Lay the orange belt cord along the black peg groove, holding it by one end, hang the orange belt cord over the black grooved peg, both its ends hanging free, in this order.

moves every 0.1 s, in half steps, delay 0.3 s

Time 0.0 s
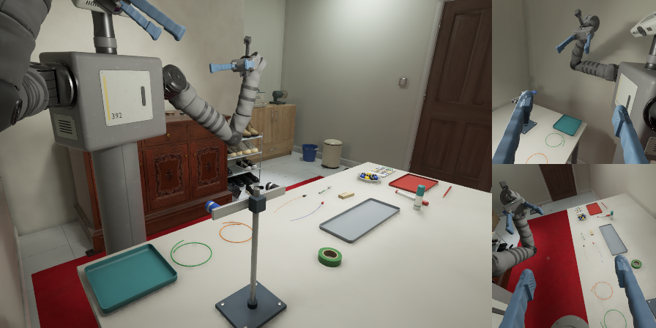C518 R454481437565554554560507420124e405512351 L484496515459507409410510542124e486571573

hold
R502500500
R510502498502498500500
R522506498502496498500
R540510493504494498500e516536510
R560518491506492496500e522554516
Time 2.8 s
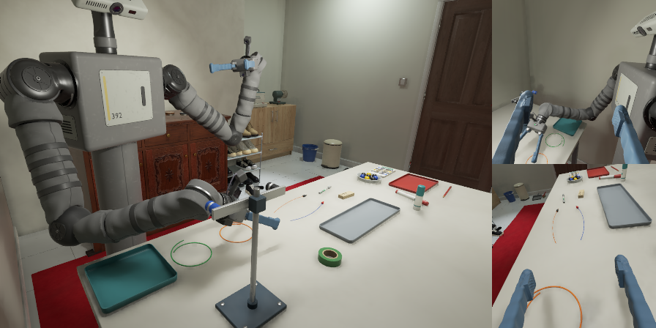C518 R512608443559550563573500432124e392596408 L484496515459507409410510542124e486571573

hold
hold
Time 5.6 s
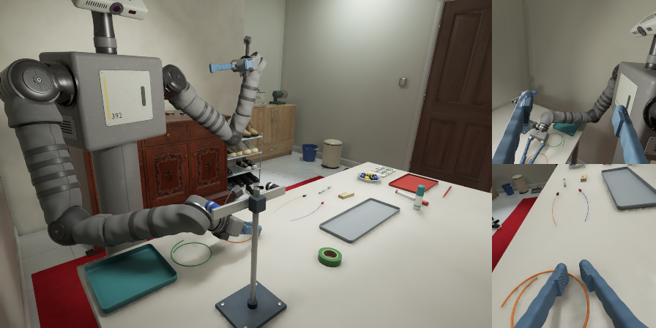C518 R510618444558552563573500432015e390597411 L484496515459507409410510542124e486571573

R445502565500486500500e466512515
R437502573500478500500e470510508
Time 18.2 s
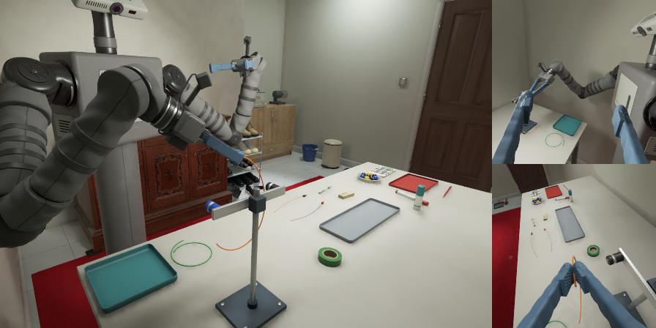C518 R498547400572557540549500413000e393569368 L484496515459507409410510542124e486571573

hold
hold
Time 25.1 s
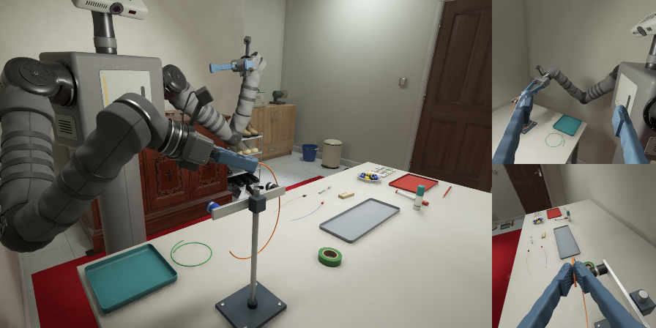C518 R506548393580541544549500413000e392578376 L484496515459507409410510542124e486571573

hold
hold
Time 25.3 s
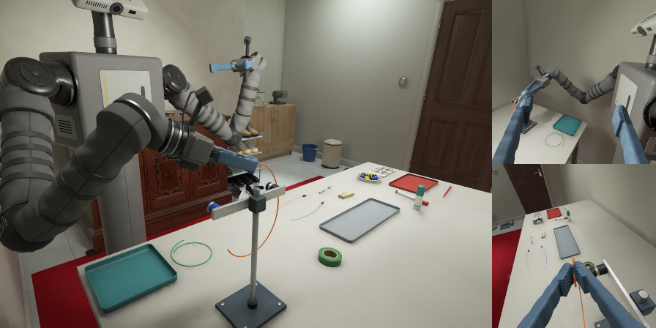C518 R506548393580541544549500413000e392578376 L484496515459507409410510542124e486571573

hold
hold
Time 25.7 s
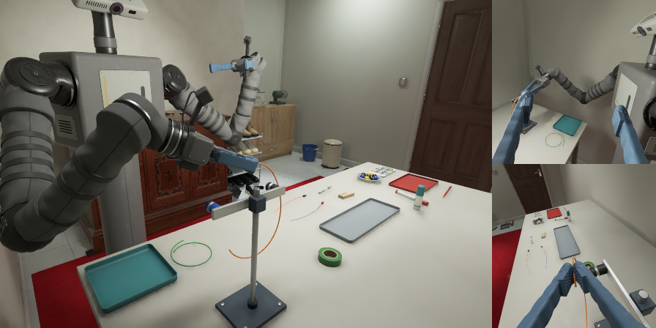C518 R506548393580541544549500413000e392578376 L484496515459507409410510542124e486571573

hold
hold
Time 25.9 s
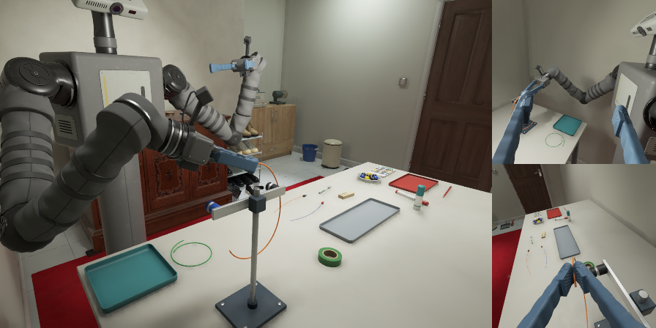C518 R506548393580541544549500413000e392578376 L484496515459507409410510542124e486571573

hold
hold
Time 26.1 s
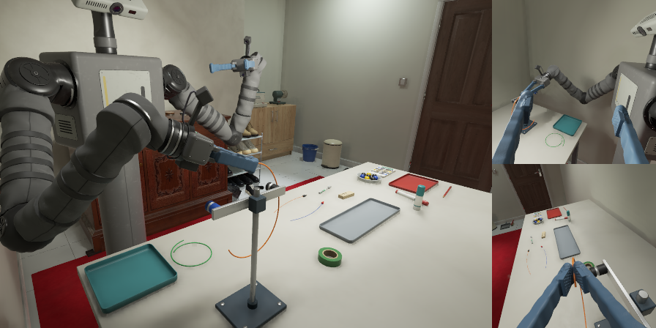C518 R506548393580541544549500413000e392578376 L484496515459507409410510542124e486571573

hold
hold
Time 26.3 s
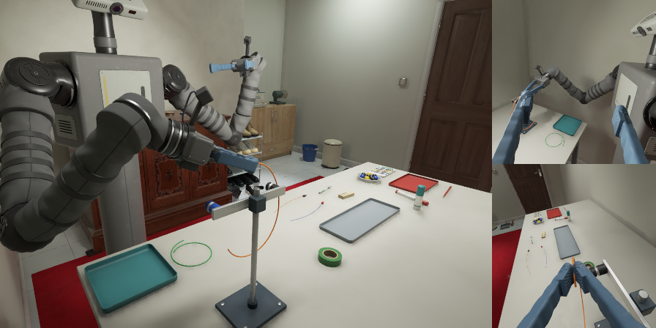C518 R506548393580541544549500413000e392578376 L484496515459507409410510542124e486571573

Re506506510
Re518512524
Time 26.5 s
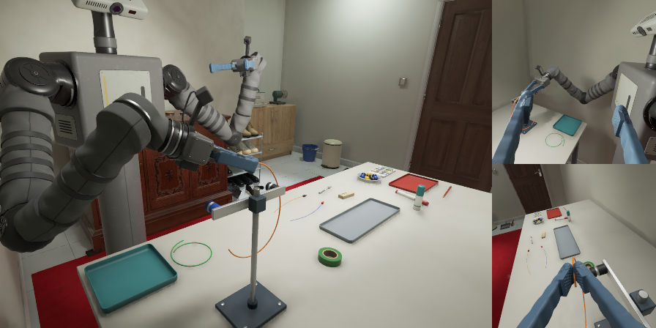C518 R506548393580541544549500413000e392578376 L484496515459507409410510542124e486571573

Re529520540
Re535520545
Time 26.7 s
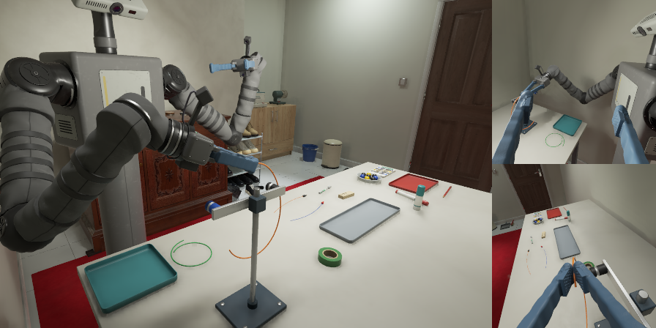C518 R506548393580541544549500413000e393578376 L484496515459507409410510542124e486571573

hold
hold
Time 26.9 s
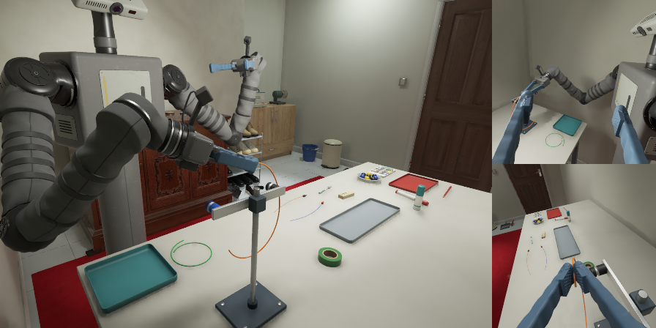C518 R506548393580541544549500413000e395579379 L484496515459507409410510542124e486571573

hold
hold
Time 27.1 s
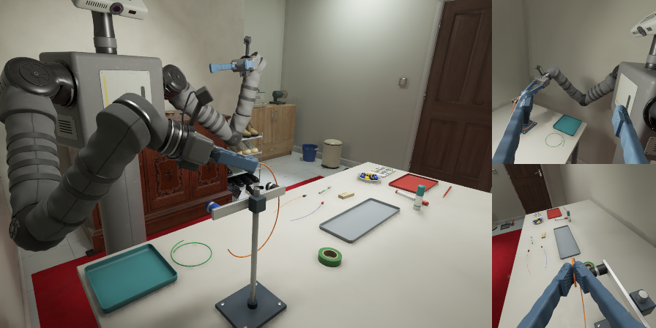C518 R506548393580541544549500413000e397581382 L484496515459507409410510542124e486571573

hold
hold
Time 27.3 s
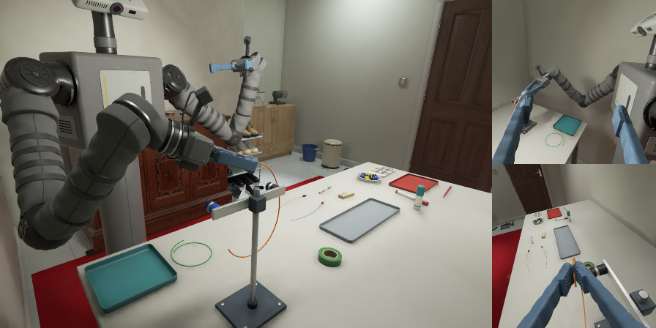C518 R506548393580541544549500413000e398581383 L484496515459507409410510542124e486571573

hold
hold
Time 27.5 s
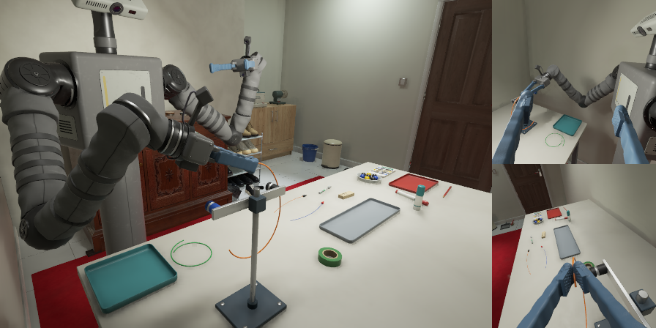C518 R506548393580541544549500413000e398581383 L484496515459507409410510542124e486571573

hold
hold
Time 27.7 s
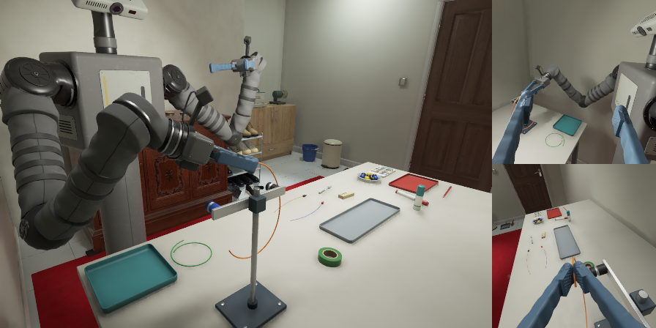C518 R506548393580541544549500413000e398581383 L484496515459507409410510542124e486571573

hold
hold
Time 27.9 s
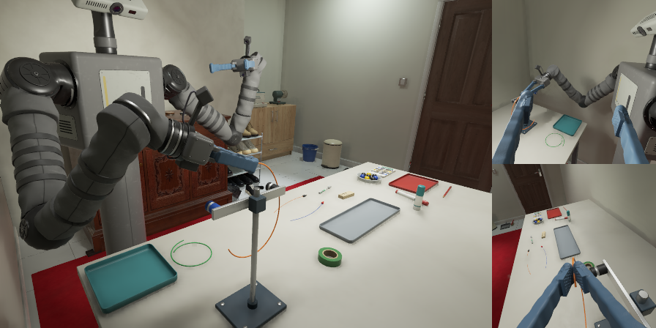C518 R506548393580541544549500413000e398581383 L484496515459507409410510542124e486571573

hold
hold
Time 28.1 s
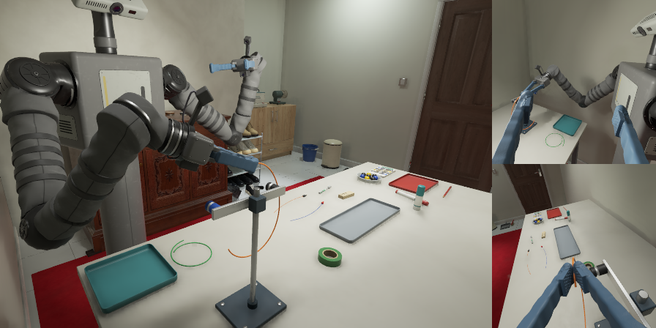C518 R506548393580541544549500413000e398581383 L484496515459507409410510542124e486571573

hold
hold
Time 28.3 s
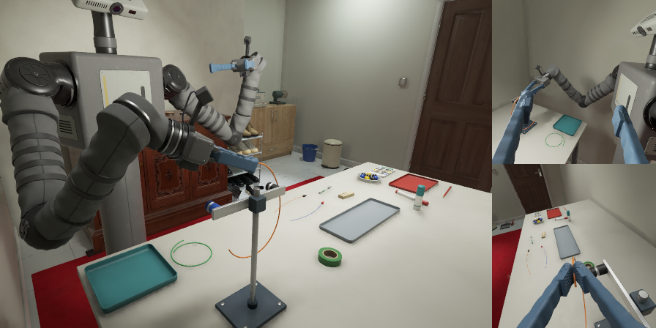C518 R506548393580541544549500413000e398581383 L484496515459507409410510542124e486571573

R512502480
R523504460
R527510442e514480484
R519516438e508482484
R501520448500500502500e494492488
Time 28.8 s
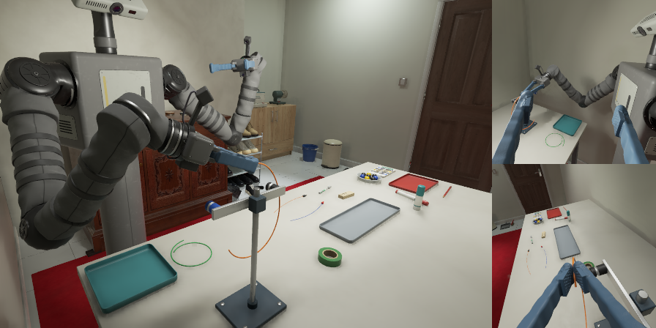C518 R506548392580541544549500413000e398580382 L484496515459507409410510542124e486571573

R483522462498502502500
R468522474498506500500
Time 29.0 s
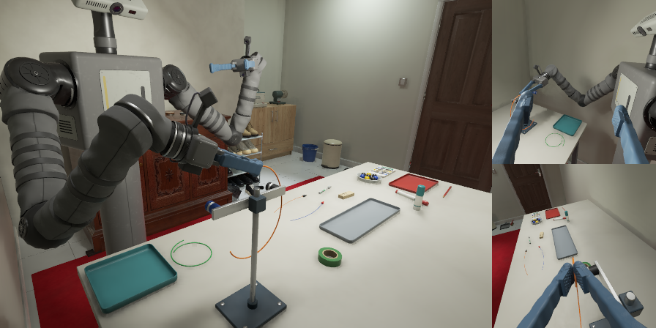C518 R509549387580541545549500413000e399578381 L484496515459507409410510541124e486571573

R458520483500510498500
R452518489502514496500
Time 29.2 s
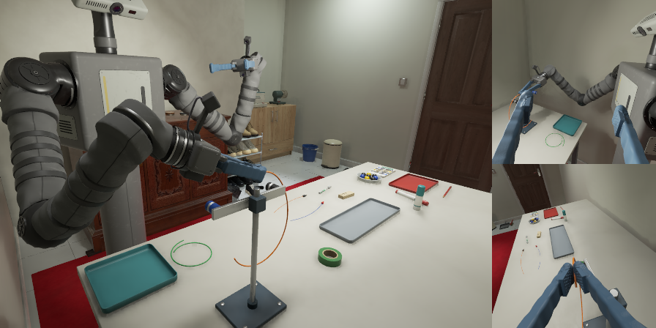C518 R509551383579541545549500413000e398578379 L484496515459507409410510541124e486571573

R450516491504516494500
R450520493504518492500
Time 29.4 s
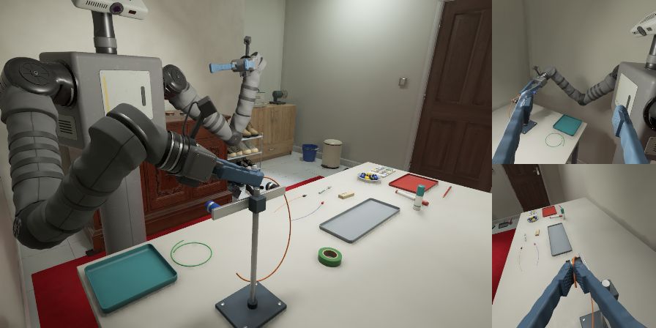C518 R506552381580541543548500412000e395580380 L484496515459507409410510541124e486571573

R450528493504518492500e445550551
R454542497504518490500e443556567
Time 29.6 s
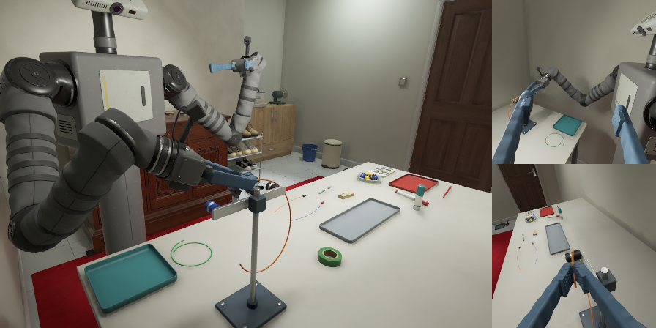C518 R502554380582540540544500410000e390583382 L484496515459507409410510541124e486571573

R458556499504518488500e443558581
R464566499504516488500e443554587
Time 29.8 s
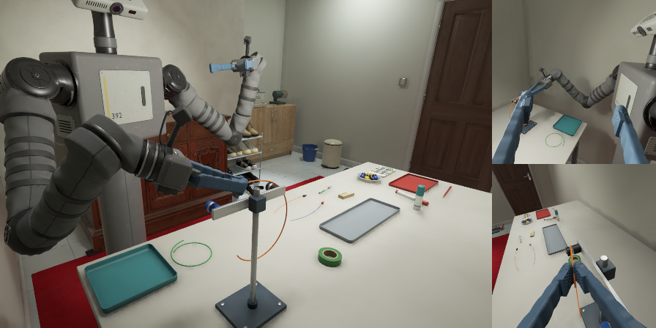C518 R498555379585538536539500408000e386587385 L484496515459507409410510541124e486571573

R470574496504514490500e447548587
R476578496502512492500e453538577
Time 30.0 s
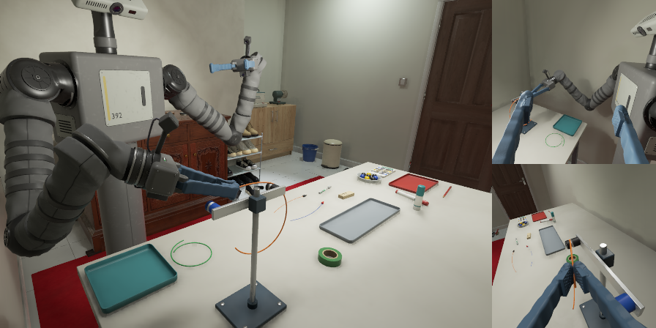C518 R494559379588535533535500406000e381592391 L484496515459507409410510541124e486571573

R482582496502508496500e459528565
R486584496e465520551
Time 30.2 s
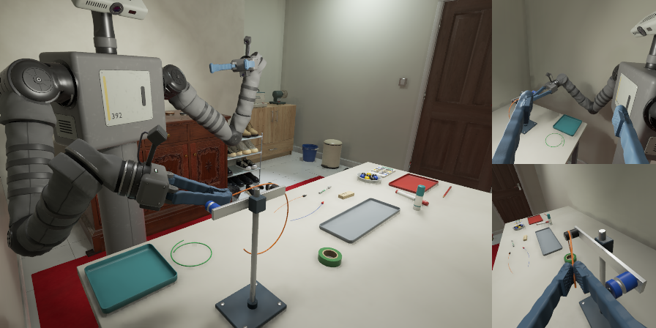C518 R492564379590531529531499405000e377596398 L484496515459507409410510541124e486571573

R490584494e473514540
R492576496
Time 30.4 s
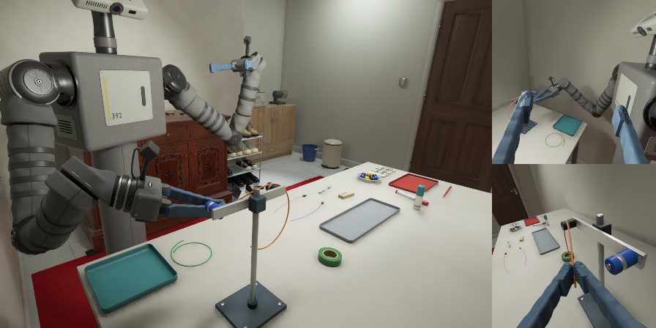C518 R490570379592529526528500404000e373599404 L484496515459507409410510541124e486571573

R494566496
R496544498
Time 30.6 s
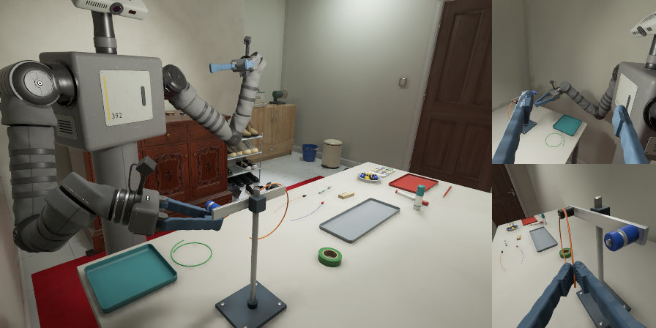C518 R489577378592529525527500404000e371600408 L484496515459507409410510541124e486571573

hold
hold
